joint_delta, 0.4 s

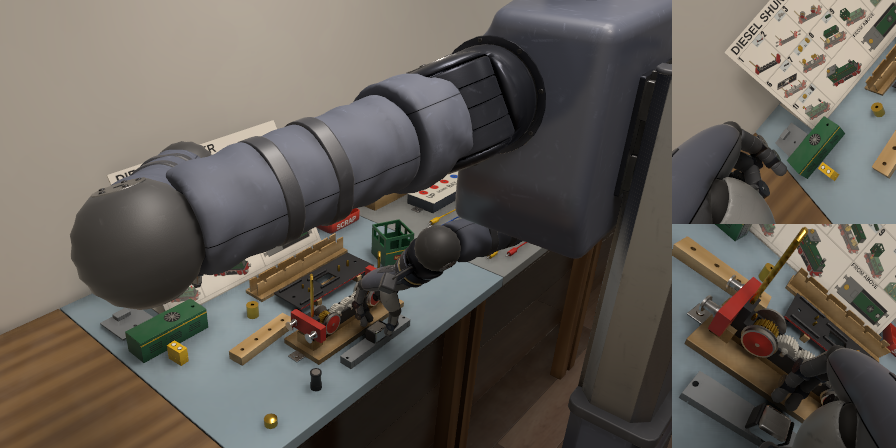R joints 10 19 -74 109 -21 -84 77, 319 -4 47, 0 0 -100, 100 -3 0, 35, tips 15 22 124, 24 72 125, 6 73 125, -10 41 66, -21 39 60. L joints 60 83 -80 127 53 -45 37, 440 299 261, 0 0 -100, -94 34 0, 34, tips 15 -13 125, 15 -80 125, 6 -44 74, -10 -40 66, -21 -39 59. Torso joints 819. Base. Camera -257 766 774, 58 -66 -48, -75 -66 0

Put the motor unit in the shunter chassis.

R495499499478493522510501t500500500i500500500m500500500r500500500l500499500 L500500500500500500500501t500500500i500500500m500500500r500500499l499500500 B500500500
